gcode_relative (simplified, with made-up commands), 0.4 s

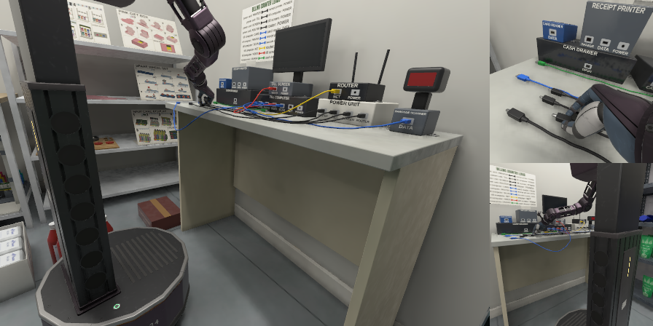R 473 98 863, 8 52 -85, 99 -15 0, 1, tips 13 29 104, 14 49 105, 6 36 59, -8 34 53, -17 33 48. Base. Camera -209 -838 939, 70 65 -31, 69 -72 6

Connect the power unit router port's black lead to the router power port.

G91 G1 X-0.3 Y-17.9 Z30.8 A0.2 B-0.5 C-3.2 S0.1
M100 (middle) 0.0 -0.1 -2.8
M100 (ring) 0.0 0.0 -1.2
M100 (little) -0.5 0.0 -2.6
